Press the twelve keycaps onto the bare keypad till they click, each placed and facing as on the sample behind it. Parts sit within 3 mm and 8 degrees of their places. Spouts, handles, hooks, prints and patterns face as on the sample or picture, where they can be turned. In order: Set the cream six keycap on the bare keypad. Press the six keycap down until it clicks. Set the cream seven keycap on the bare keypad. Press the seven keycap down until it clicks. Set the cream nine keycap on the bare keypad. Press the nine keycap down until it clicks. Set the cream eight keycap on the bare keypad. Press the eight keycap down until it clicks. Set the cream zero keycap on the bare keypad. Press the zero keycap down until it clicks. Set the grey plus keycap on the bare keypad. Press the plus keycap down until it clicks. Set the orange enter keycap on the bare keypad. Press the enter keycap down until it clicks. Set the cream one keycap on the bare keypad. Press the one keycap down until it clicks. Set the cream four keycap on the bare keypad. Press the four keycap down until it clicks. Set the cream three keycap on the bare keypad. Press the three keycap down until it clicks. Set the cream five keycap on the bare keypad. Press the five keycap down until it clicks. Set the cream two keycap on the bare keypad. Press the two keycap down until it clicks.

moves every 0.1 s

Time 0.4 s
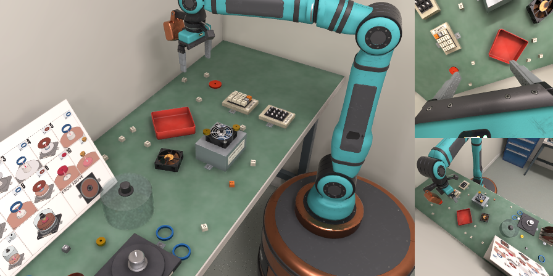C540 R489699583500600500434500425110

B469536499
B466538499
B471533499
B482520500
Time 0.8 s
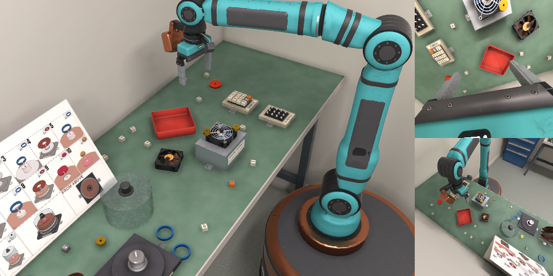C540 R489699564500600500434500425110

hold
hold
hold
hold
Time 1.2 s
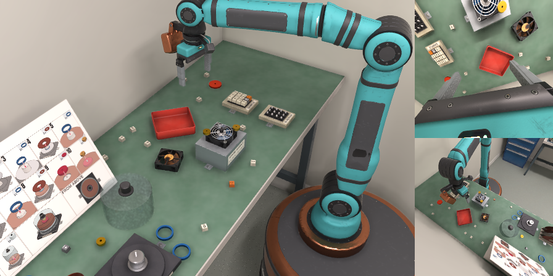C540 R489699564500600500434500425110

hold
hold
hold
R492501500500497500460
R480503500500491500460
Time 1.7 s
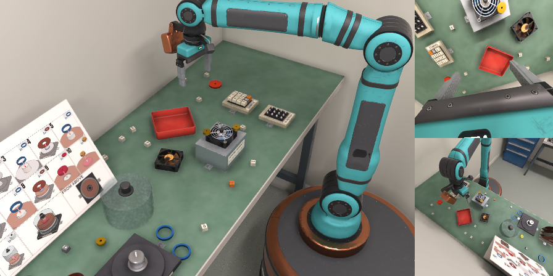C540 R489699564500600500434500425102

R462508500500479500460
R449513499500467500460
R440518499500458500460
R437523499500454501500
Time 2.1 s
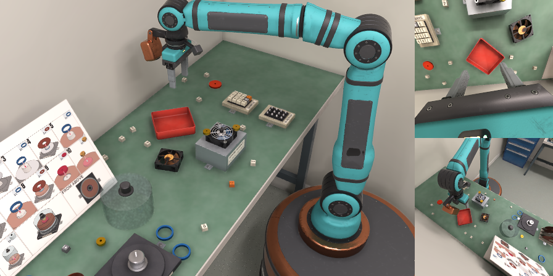C540 R473703563501600500463500407070

R438528499500453501500
R440532499500453501500
R443537499500453501500
R447542500500453500500
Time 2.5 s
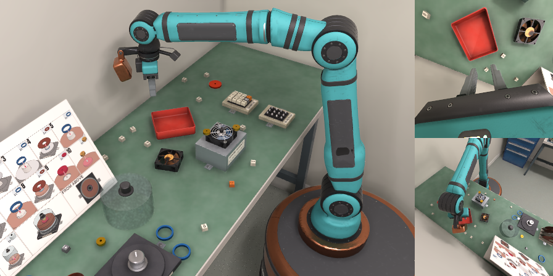C540 R451714563500600500519500402030

R453548500499458500500
R459553500499465500500
R470554500499479501500
R479551500500490501500
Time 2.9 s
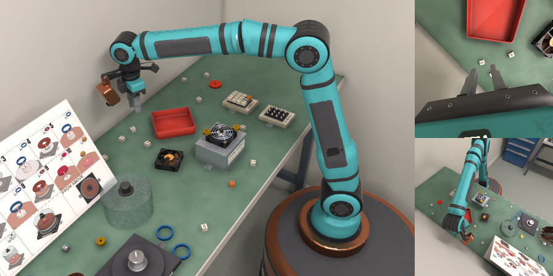C540 R435733562501600500559499420030

R489541500
R495531500
R499521500
R500514500
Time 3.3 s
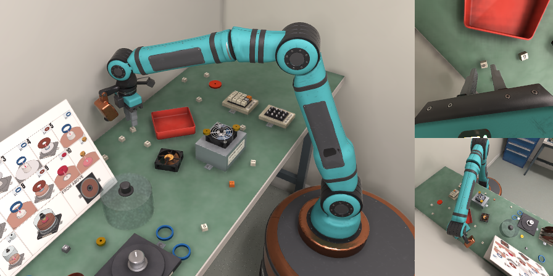C540 R432745562500600500561500421030

hold
hold
R502499500
hold
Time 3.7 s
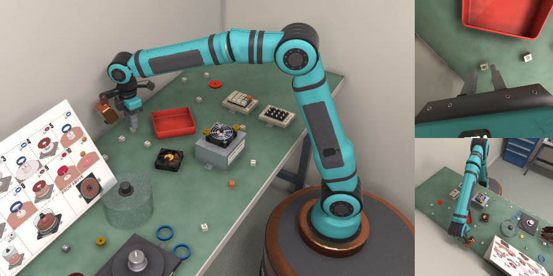C540 R432748562500600500561500421030

hold
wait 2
R501497500
R502497500
hold
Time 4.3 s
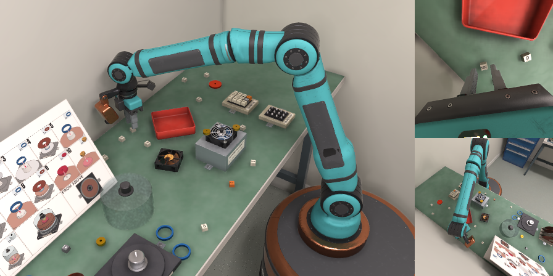C540 R432747562500600500561500421030

hold
hold
R501503500
R501507500
R501510500
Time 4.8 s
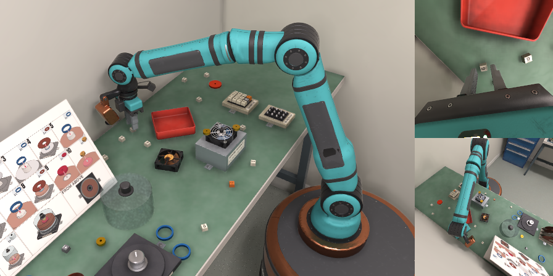C540 R432749562500600500561500421030

R501510500
R501508500
R501507500
hold
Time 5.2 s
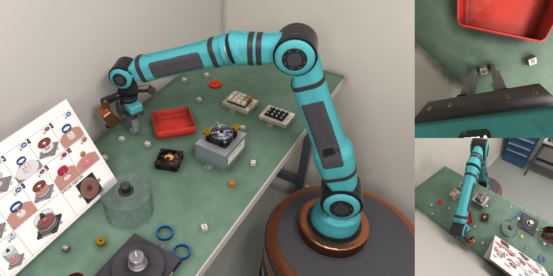C540 R432753562500600500561500421030

hold
hold
hold
R501498500500500500481
hold
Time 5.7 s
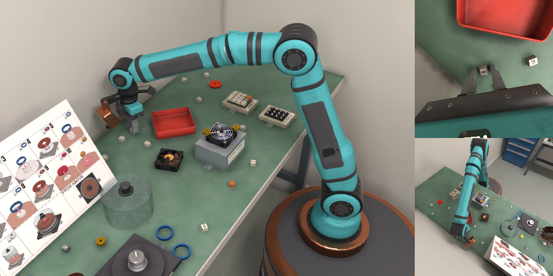C540 R432753562500600500561500421018

hold
hold
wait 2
R504490501
R509480502500499501500
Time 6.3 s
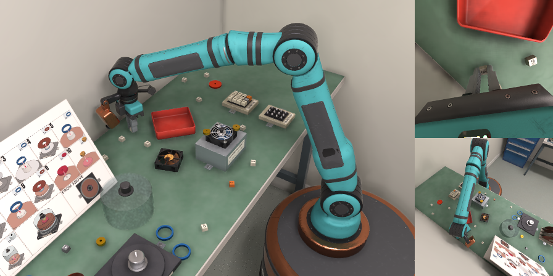C540 R433752562500600500561500421016

R523469504500498501500
R539466506500497500500
R554469509500496500500
R562474510500495500500
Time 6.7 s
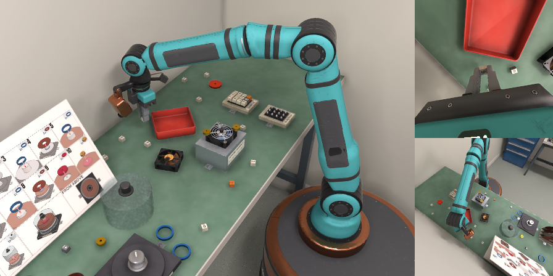C540 R446741565500600500564500423016

R567481511500494500500
R569484511500494499500
R569488511500494499500
R570490512500495499500
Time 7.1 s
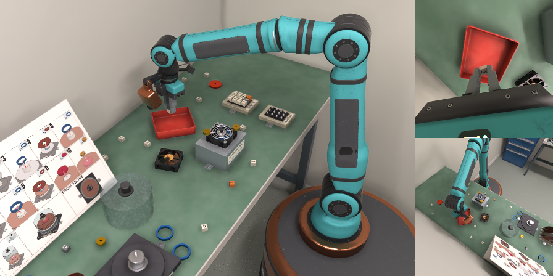C540 R469736569500600500569500428016

R570492512500495500500
R570493512500495500500
R570495512500494500500
R570497512501494499500
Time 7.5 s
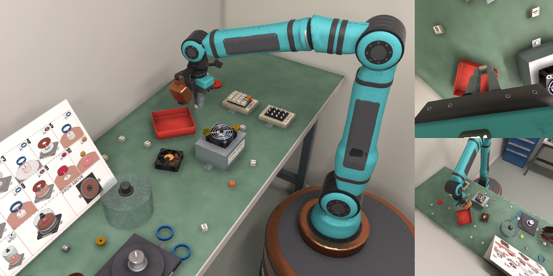C540 R493734574499600499574500433016

R571498512501494499500
R570498512501495499500
R570499511500494499500
R570501512500495499500
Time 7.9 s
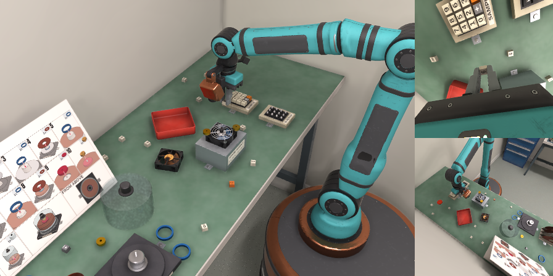C540 R518734578500600500579500438016

R570502511500494499500
R570503512500495500500
R570505511501494500500
R569507511501495499500
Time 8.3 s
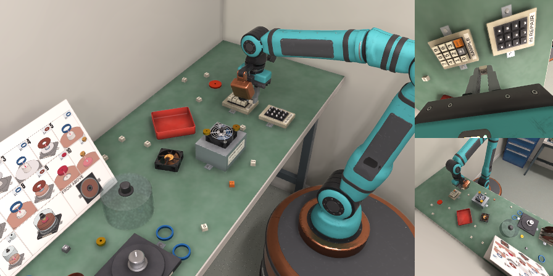C540 R542736582499600500583501444016

R563508510501496499500
R554509509500497499500
R541510507
R529510505
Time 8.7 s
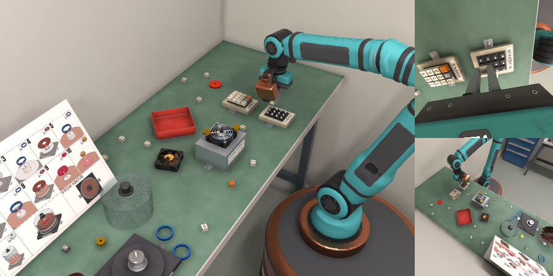C540 R560740585499600499585500447016

R517510504
R509509502
R503506501
hold
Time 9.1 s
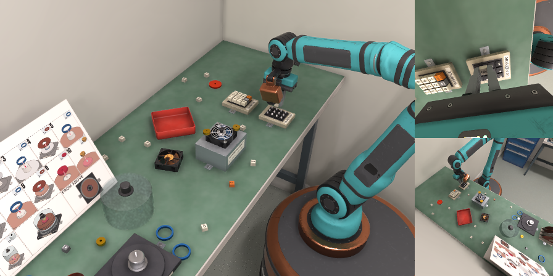C540 R563743586500600500585500447016

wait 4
R500500499
hold
hold
hold
R500500498
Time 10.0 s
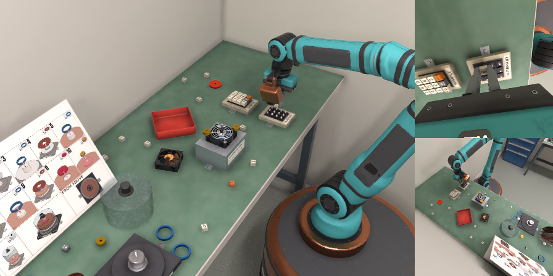C540 R563743586500600500585500447016

R500502498
R501504498
R501507499
R501507499
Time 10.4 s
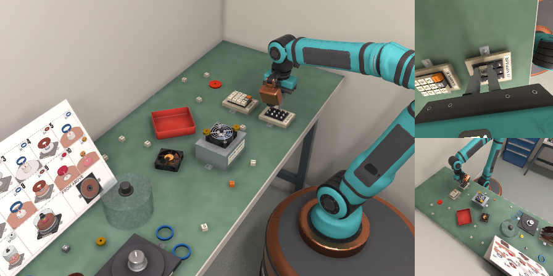C540 R563745586500600500585500447016

R500506499
hold
hold
hold
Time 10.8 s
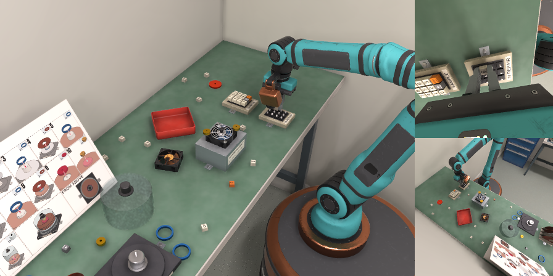C540 R562746586500600500585500447016

R501499499500500500514
hold
hold
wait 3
R500495500
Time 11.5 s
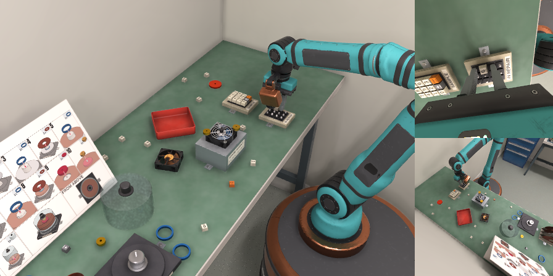C540 R563746586500600500585500447030

R499492501
R493491505
R487495508
R487502508
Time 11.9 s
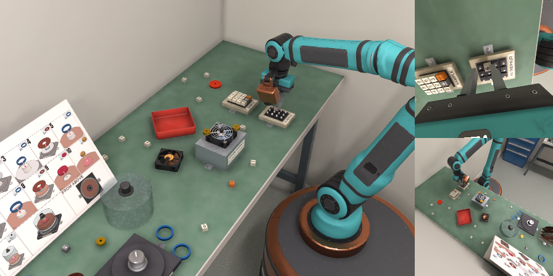C540 R560744588500600500585500447030

R493509504
R499516501
R501522499
R501523500
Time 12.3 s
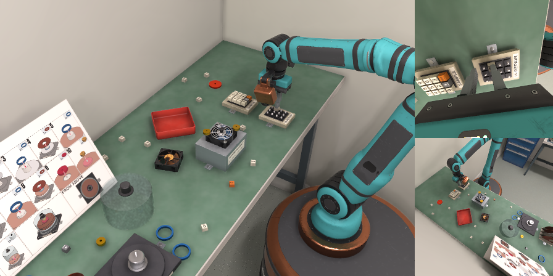C540 R558745588501600500585499447030

hold
hold
hold
R501508500
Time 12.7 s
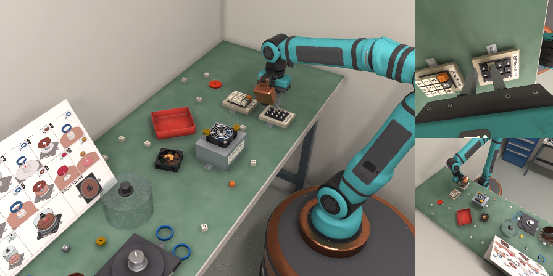C540 R558745588502600499585498447029

R500495500
R496489505
R490484511502501502500
R479484522
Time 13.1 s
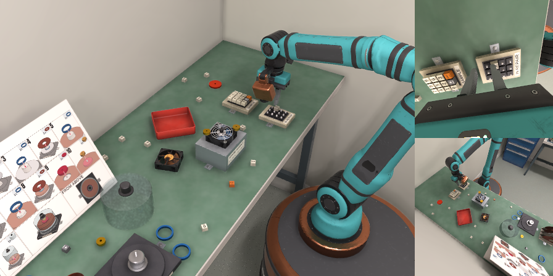C540 R556742590501600500584499446030

R470486532501503501500
R461489542500503501500
R458491546500504500500
R456494547500504500500
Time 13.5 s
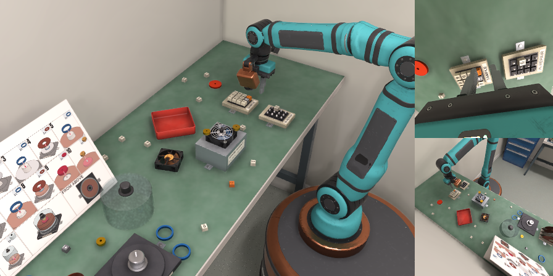C540 R543738605500600499582499443030

R456496547501504500500
R456497547501504501500
R456498548501504501500
R456500548500504501500
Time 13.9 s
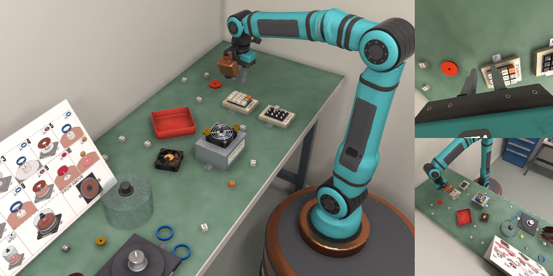C540 R527738621500600500579500439030

R456502547500504500500
R456505547500504500500
R456507547501504500500
R457511546501504501500
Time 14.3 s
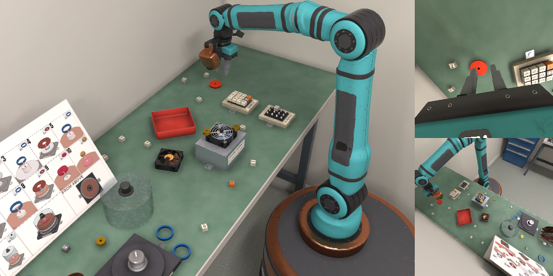C540 R511740638500600500576499435030

R459514544501504501500
R465519537
R472522530501502500500
R483522518
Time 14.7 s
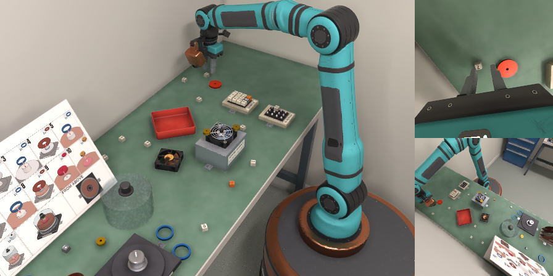C540 R499747650500600500574500433030

R491520509
R497515502
R500511500
hold
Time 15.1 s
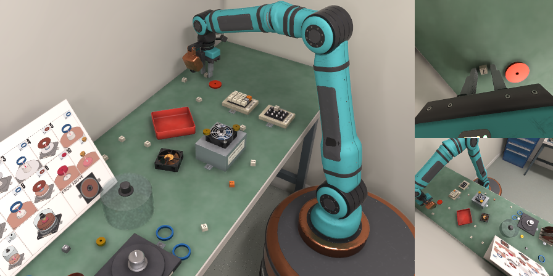C540 R497753652500600500574500432030

R501502499
hold
hold
R500499500500500500481
hold
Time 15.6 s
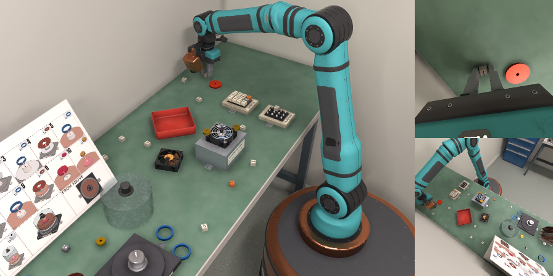C540 R497753652500600500574500432016

hold
R501499499
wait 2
R502490498500501500500
R504480495500503500500
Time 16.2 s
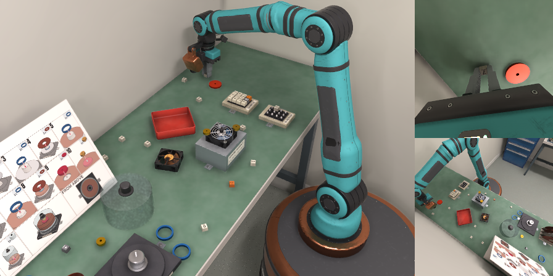C540 R498753652500600500574500432016

R509470488500509500500
R516467479500515500500
R523470470500520500500
R528474463500522500500
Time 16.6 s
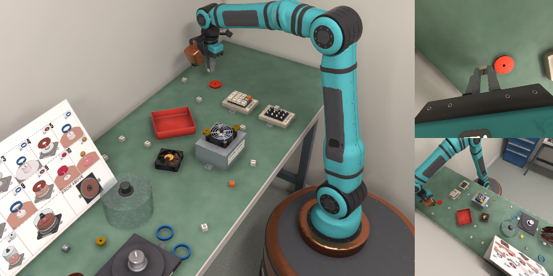C540 R502742646500600500563500422016

R531480459500523500500
R532484458500524500500
R532487457500525500500
R533490457500524500500
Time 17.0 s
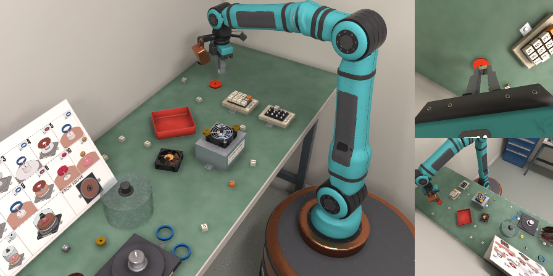C540 R513737632500600501538501407016

R533492457499524500500
R533494457499524500500
R533496457499524500500
R533497456500524500500
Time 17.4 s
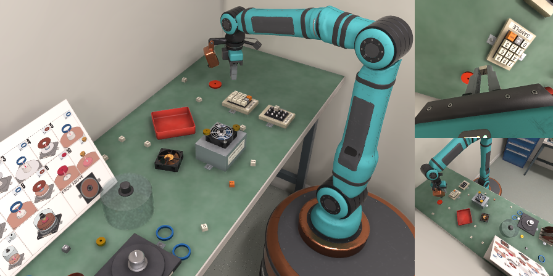C540 R525735617500600500509500400016

R534499456500524500500
R533500456500524500500
R533502456500524500500
R533503456500524500500
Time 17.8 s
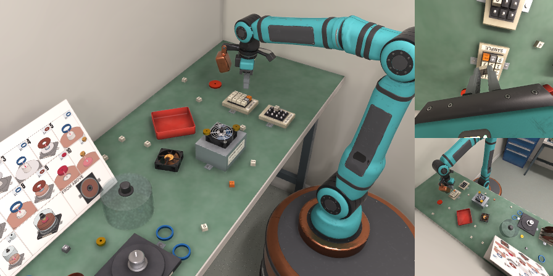C540 R536735602500600500480500402016

R534504457500524500500
R533506457500523500500
R531509460499519500500
R528513463499515500500
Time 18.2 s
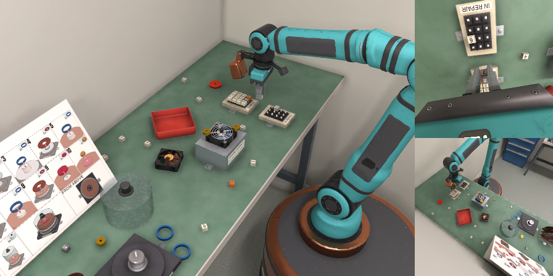C540 R548737588500600501454500411016

R521515473499509500500
R513517482
R506516492
R503514497
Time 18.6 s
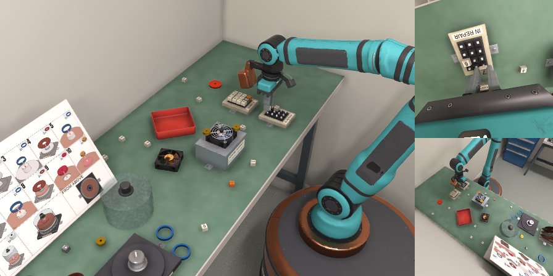C540 R554743580500600500447500415016

R501509499
R501507499
hold
hold
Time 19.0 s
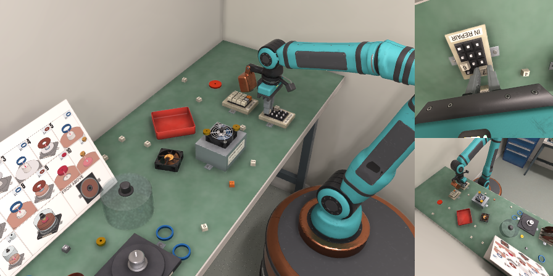C540 R554746580500600500447500415016

hold
R501500500500500500514
hold
hold
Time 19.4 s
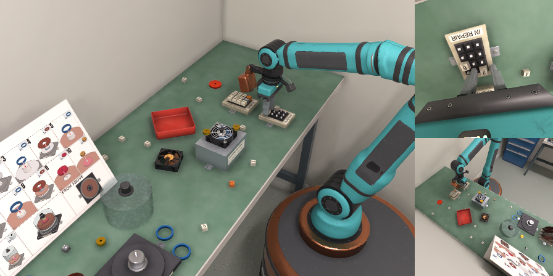C540 R554746580500600500447500415030

hold
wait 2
R500494499
R499490498
R495490491
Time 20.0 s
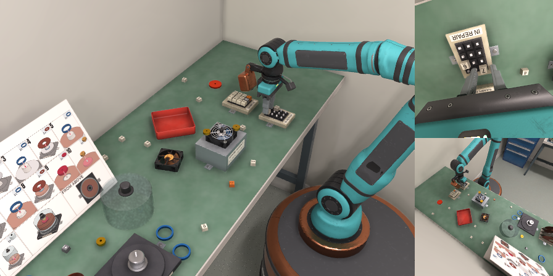C540 R554744580500600500447500415030

R492495485
R492502486
R496508492
R499516498
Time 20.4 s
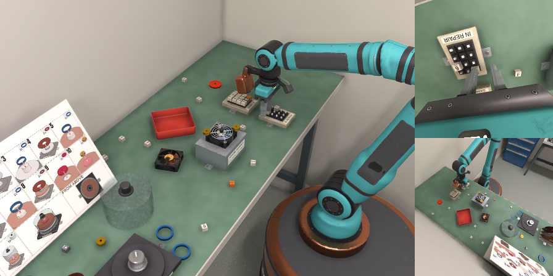C540 R551745576500600500447500415030

R501522499
R501523500
hold
hold
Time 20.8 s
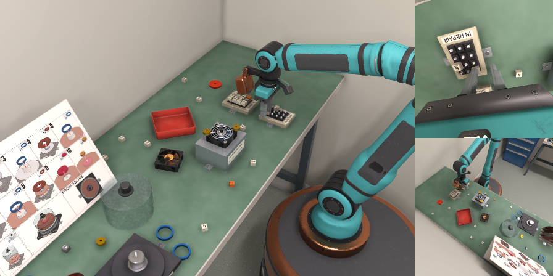C540 R551745576500600502447502415029

R500522499
hold
R500520499
R500508499
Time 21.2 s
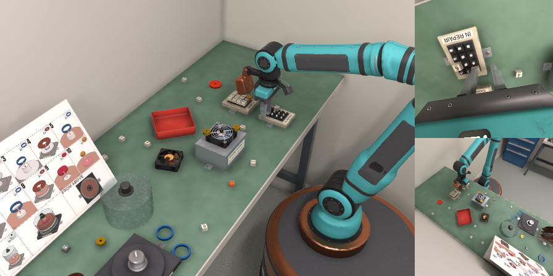C540 R551745576501600503447503415030

R499495499497501501500
R493488497497502501500
R485483495498504501500
R472484490499509501500
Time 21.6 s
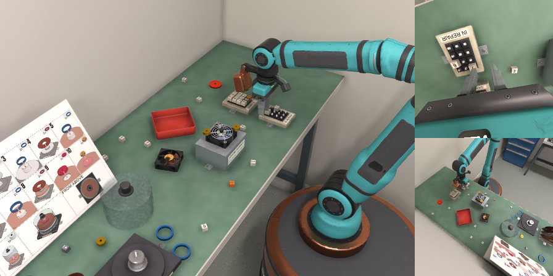C540 R548742575501600501444501417030

R462486488499516501500
R455488485499521501500
R452489485500523501500
R452491484500524500500
